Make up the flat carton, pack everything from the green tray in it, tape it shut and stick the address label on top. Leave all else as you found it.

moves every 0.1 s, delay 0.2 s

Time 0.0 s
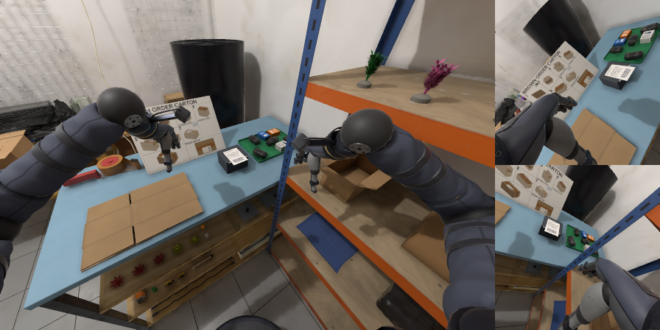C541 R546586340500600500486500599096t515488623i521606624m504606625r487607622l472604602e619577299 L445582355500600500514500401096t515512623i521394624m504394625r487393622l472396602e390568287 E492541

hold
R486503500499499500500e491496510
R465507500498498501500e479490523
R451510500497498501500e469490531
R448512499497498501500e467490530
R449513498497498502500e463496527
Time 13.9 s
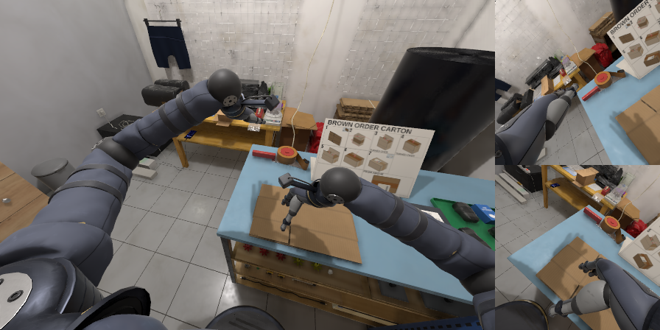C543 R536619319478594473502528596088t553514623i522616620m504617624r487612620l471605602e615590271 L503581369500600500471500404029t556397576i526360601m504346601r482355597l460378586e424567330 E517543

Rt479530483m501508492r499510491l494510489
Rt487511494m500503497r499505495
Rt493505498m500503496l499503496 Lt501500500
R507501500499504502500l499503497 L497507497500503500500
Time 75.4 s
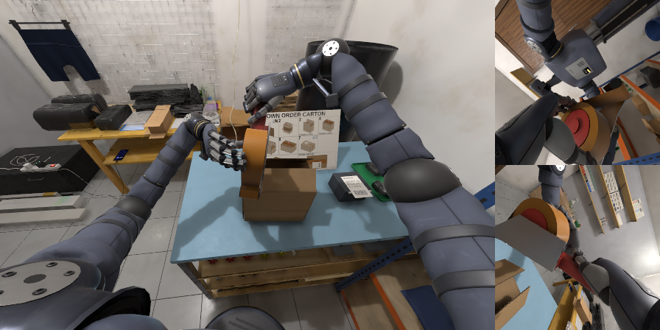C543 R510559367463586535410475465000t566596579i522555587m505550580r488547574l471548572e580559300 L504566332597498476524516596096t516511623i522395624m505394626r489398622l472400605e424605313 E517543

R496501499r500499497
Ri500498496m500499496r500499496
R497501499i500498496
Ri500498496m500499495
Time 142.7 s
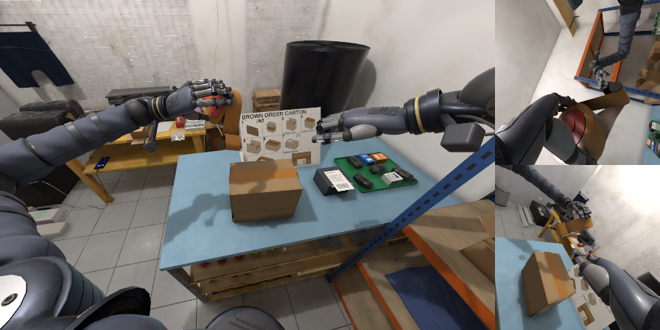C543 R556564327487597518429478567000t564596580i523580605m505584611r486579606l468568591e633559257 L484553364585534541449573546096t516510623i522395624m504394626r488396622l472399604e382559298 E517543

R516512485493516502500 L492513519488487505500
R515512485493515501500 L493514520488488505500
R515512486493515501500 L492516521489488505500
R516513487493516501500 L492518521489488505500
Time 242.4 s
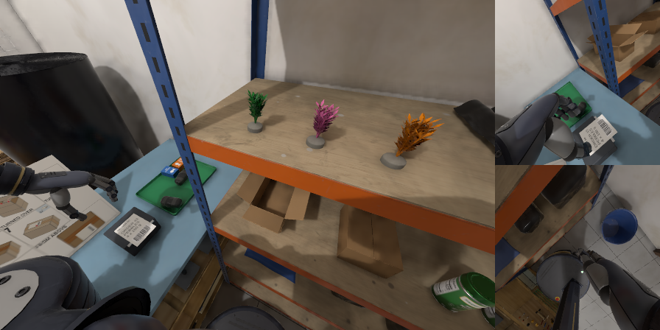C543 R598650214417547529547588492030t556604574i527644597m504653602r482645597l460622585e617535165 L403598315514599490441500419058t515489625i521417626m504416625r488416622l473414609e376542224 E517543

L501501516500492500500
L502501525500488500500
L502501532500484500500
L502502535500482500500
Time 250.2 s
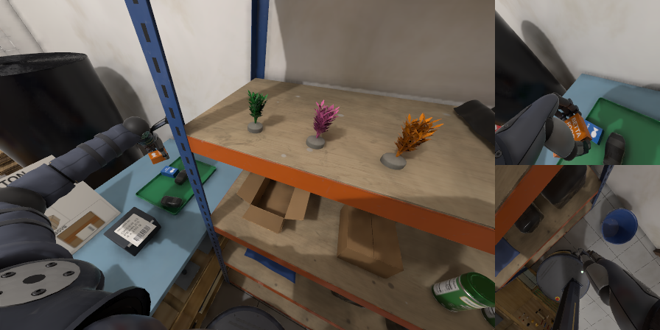C543 R598650213417547529547588492030t556604574i527644597m504653602r482645597l460622585e617535164 L410616395514599509554500416044t516485625i521426626m504426626r487427622l473427609e385576297 E517543

L494475471500518499500
L493478468500518500500
L493482465500518500500e490453463
L492487460499517499500e495454461
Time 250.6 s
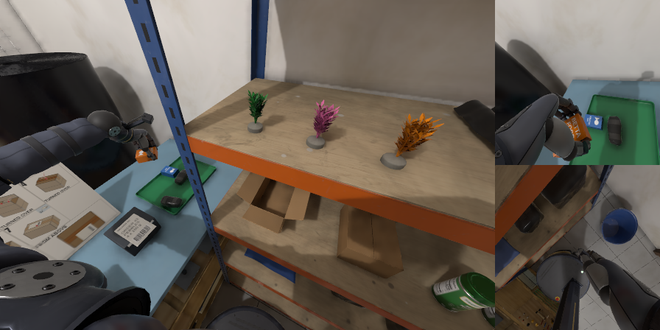C543 R598650213417547529547588492030t556604574i527644597m504653602r482645597l460622585e617535164 L408605382516599505529500404044t515485624i521426626m504426626r487427622l473427609e375559283 E517543

L491491456500516499500
L491495453500516499500
L490496452500516499500
L490497451500516500500
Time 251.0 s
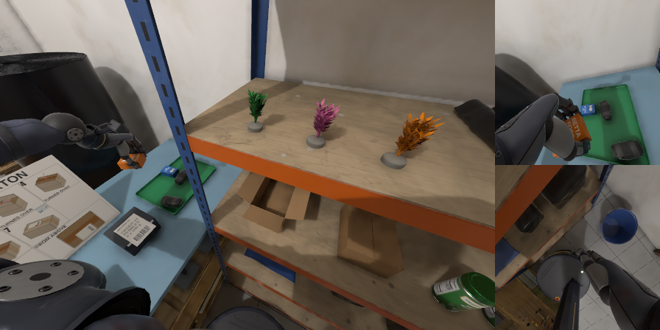C543 R598650213417547529547588492030t556604574i527644597m504653602r482645597l460622585e617535164 L405601363516599501504500400044t515485624i521426626m504426626r487427622l473427609e373538266 E517543

L490497451500516500500
L490497451500516499500
L490498451500517499500
L490498451500517500500
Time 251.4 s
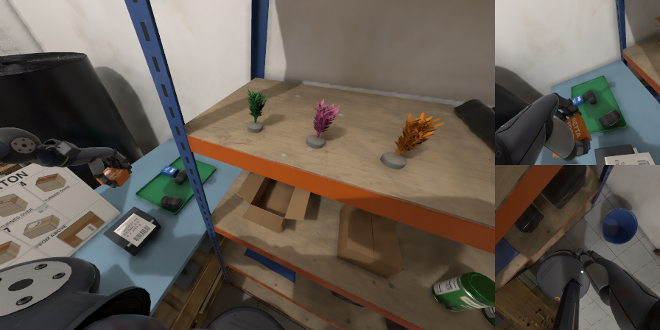C543 R598650213417547529547588492030t556604574i527644597m504653602r482645597l460622585e617535164 L401599341516599497480500402044t515485624i521426626m504426626r487427622l473427609e374530246 E517543

L490498451499516500500
L490498450499516500500
L491498452500516500500
L492498462500513500500
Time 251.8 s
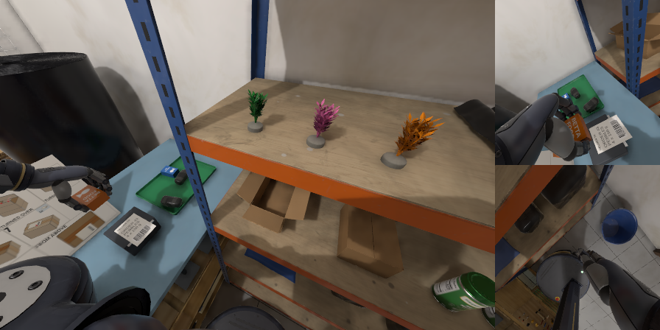C543 R598650213417547529547588492030t556604574i527644597m504653602r482645597l460622585e617535164 L397599318515599493456500410044t515485624i521426626m504426626r487427622l473427609e377536226 E517543

L494499474499509500500
L496500487499505500500
hold
hold
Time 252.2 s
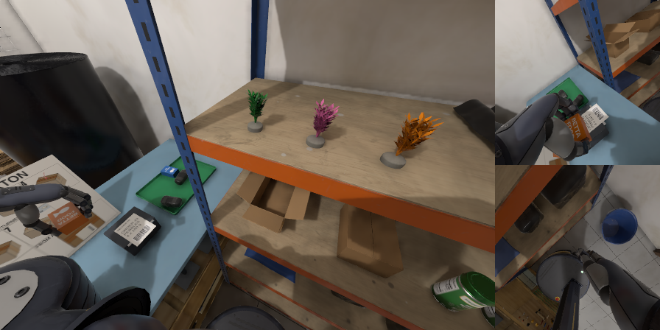C543 R598650214417547529547588492030t556604574i527644597m504653602r482645597l460622585e617535165 L395598303513599490442500419044t515485624i521426626m504426626r487427622l473427609e381540214 E517543

hold
hold
B494500500
B482500500
B470500500
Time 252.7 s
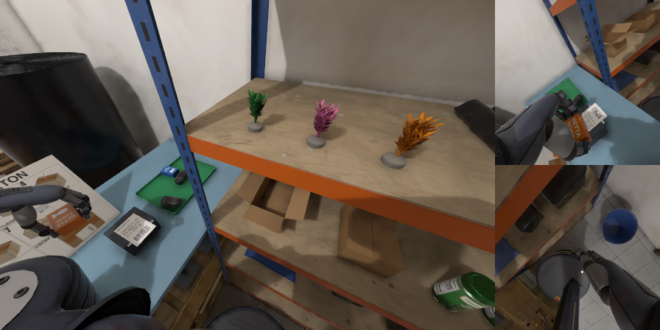C543 R598650213417547529547588492030t556604574i527644597m504653602r482645597l460622585e617535164 L394598303513599490441500419044t515485624i521426626m504426626r487427622l473427609e382540213 E517543

B459500500
Lt500476495r501504499l499501500 B450500500
B443500500
B439500500
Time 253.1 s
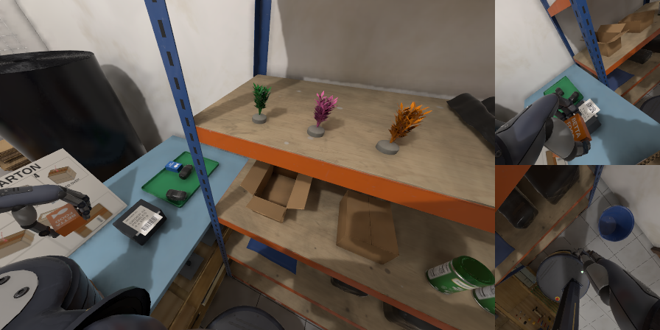C543 R598650213417547529547588492030t556604574i527644597m504653602r482645597l460622585e616535161 L394598303513599490441499419044t515485624i521426626m504426626r487427622l473427609e380540210 E517543

B438500500
B438500500
B441500500
Li499511497l501502500 B448500499
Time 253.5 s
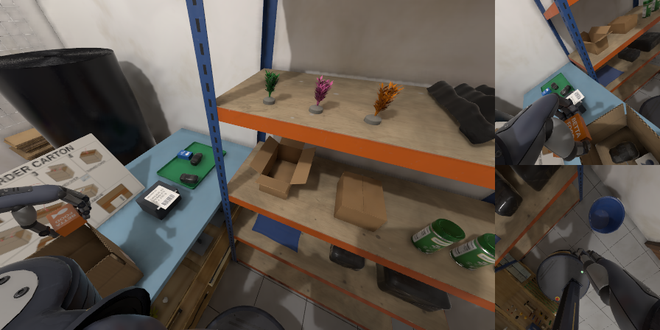C543 R598650213417547529547588492030t556604574i527644597m504653602r482645597l460622585e617535164 L394598303513599490441500419044t515485624i521426626m504426626r488427622l472427609e382540213 E517543

L501500501 B456500499
B466500500
B477500500
B490500500
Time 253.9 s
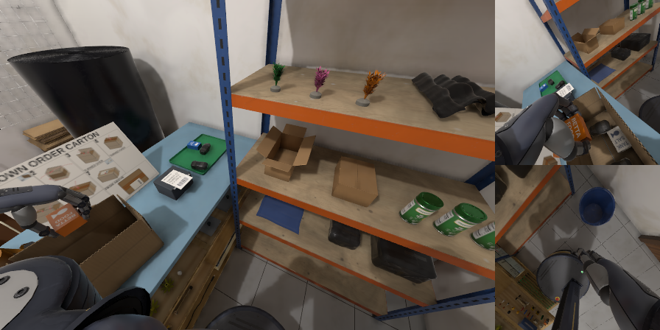C543 R599650214417547529547588492030t556604574i527644597m504653602r482645597l460622585e617535165 L395598303513599490441500419044t515485624i520426625m504426625r488427622l472428609e382541214 E517543

hold
hold
L505508509 B500500500
L508518512
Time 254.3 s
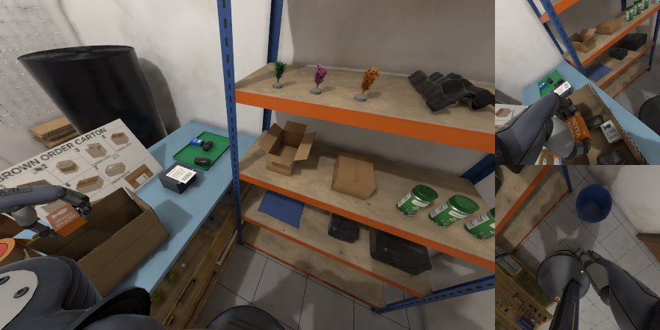C543 R599650214417547529547588492030t556604574i527644597m504653602r482645597l460622585e617535165 L395598303513599490441500419044t515485624i520426625m504426625r488427622l472428610e382541214 E517543

L506532508
L503544503
L501548500
L501548499
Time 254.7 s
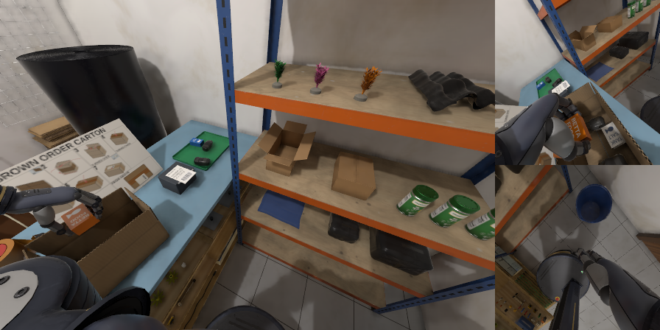C543 R598650214417547529547588492030t556604574i527644597m504653602r482645597l460622585e617535165 L397606307513599490441500419044t515485624i520426625m504426625r488427622l472428610e379542218 E517543

L501547498
L501545498
L501541499
L500535500
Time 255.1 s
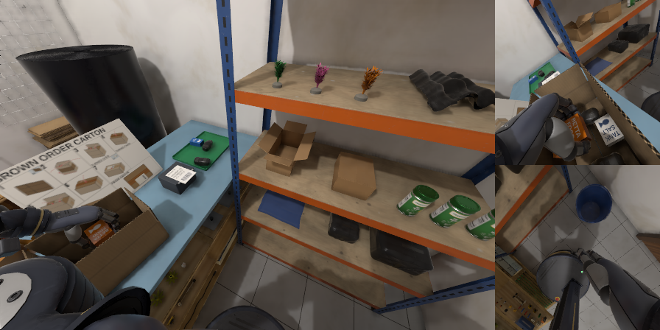C543 R598650213417547529547588492030t556604574i527644597m504653602r482645597l460622585e617535164 L397625306514599490441500419044t515485624i520426625m504426625r488427622l472428610e376548222 E517543

L500530500
L500526499
L500520499
L501514500
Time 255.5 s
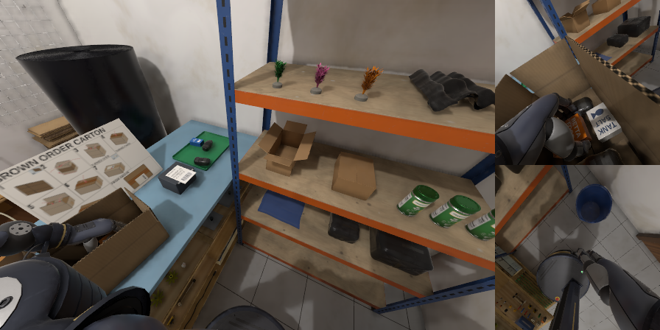C543 R598650213417547529547588492030t556604574i527644597m504653602r482645597l460622585e617535164 L398645306514599490441500419044t515485624i520426625m504426625r488427622l472428610e374555227 E517543

L500507501
hold
hold
L500500500t499482497i500508499m501505499r500502499l500501500
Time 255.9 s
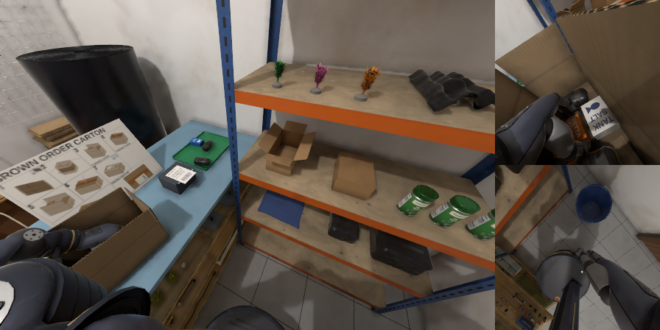C543 R598650214417547529547588492030t556604574i527644597m504653602r482645597l460622585e616535165 L398651306513599490441500419044t515485624i520426625m504427625r488427621l472428610e373558229 E517543

Lt500494500i500503500m500502500r500501500l500501500
Lt500501500i500499500m500499500r500499500l500499500
L500500500t500502500i500498500m500498500r500498500l500497500
Lt500502500i500497500m500496500r500496500l500496500
Lt500503500i500496500m500496500r500495500l500495500
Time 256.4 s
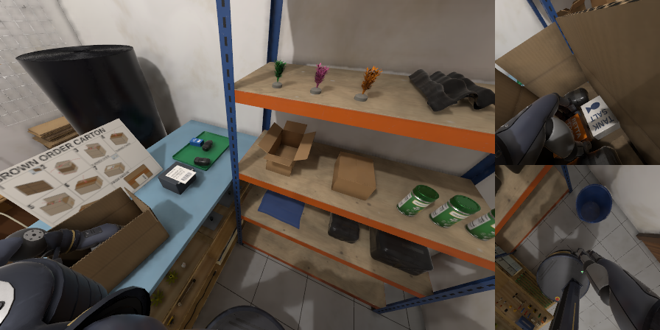C543 R598650214417547529547588492030t556604574i527644597m504653602r482645597l460622585e617535164 L398651306513599490441500419046t516487625i520426625m504426626r488427622l472428610e373558229 E517543

Lt499505500i500494500m500491500r500492500l501491500
Li500495500m500491499
Lm500492499r500496500l500494500
Li501498500
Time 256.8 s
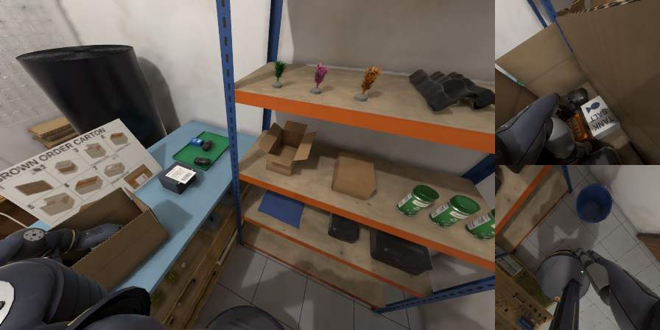C543 R598650214417547529547588492030t556604574i527644597m504653602r482645597l460622585e617535164 L398651306513599490441500419054t515490625i520420625m504421626r488420622l472421610e373558229 E517543

Lt500501499l500498500
hold
L500498500t500500499m501500500
L500487500m500501500
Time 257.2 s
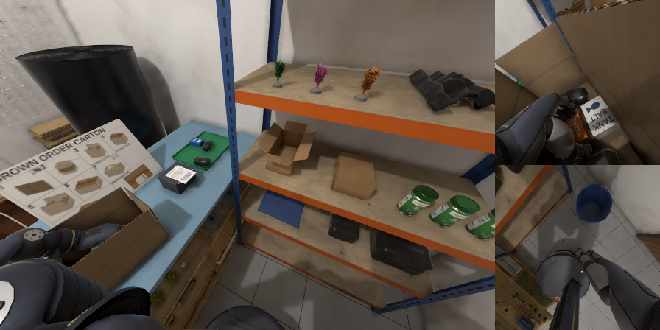C543 R598650213417547529547588492030t556604574i527644597m504653602r482645597l460622585e617535164 L398651306513599490441500419062t515492625i521417625m504413625r488417621l472415610e373558229 E517543

L500475500t500499500m500502500
L500466499t500498501m500503501
L500460500
L499456501
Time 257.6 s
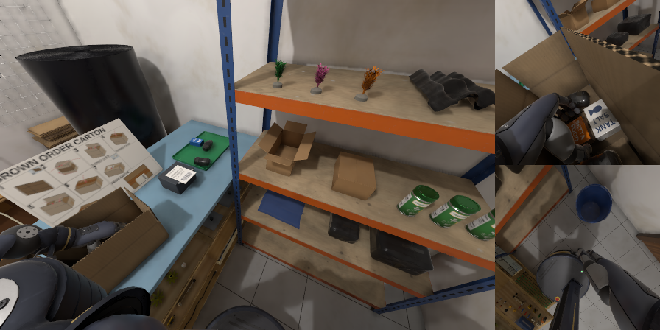C543 R599650213417547529547588492030t556604574i527644597m504653602r482645597l460622585e617535164 L398645306513599490441500419061t515492624i521417625m504414625r488417621l473414610e374555227 E517543

L499454501t500499500
L499453501
L499453502
L499452502
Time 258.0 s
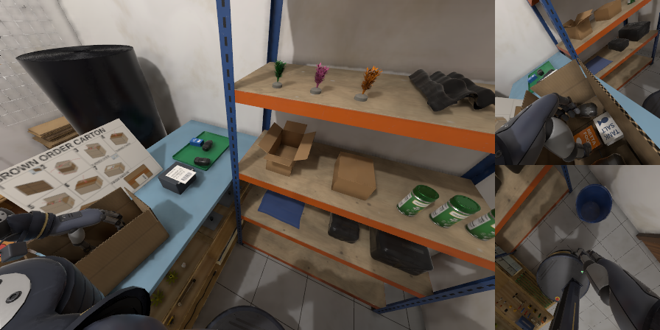C543 R598650213417547529547588492030t556604574i527644597m504653602r482645597l460622585e617535164 L397629306513599490441500419059t515490625i521417625m504416626r488417621l473414610e376547221 E517543

L499454502
L499464501
L499475501
L499487501
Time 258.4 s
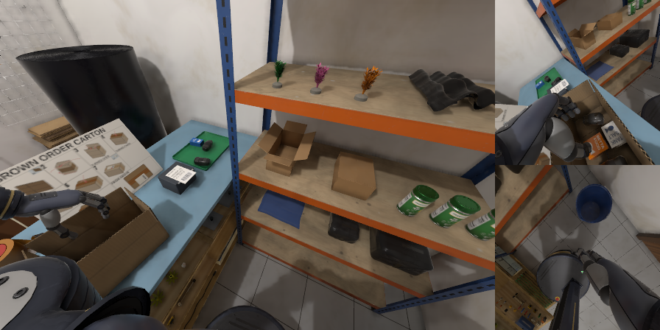C543 R598650214417547529547588492030t556604574i527644597m504653602r482645597l460622585e617535164 L397605307513599490441500419058t515490624i521417625m504416626r488417621l473414610e379542217 E517543

hold
hold
hold
hold
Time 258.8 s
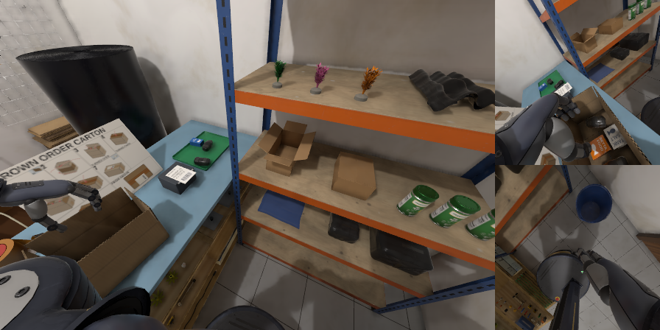C543 R598650214417547529547588492030t556604574i527644597m504653602r482645597l460622585e617535164 L397598307513599490441500419058t515490624i521417625m504416626r488417621l473414610e380541217 E517543

B506500500
B518500500
B530500500
L502501505499500500500 B541500500
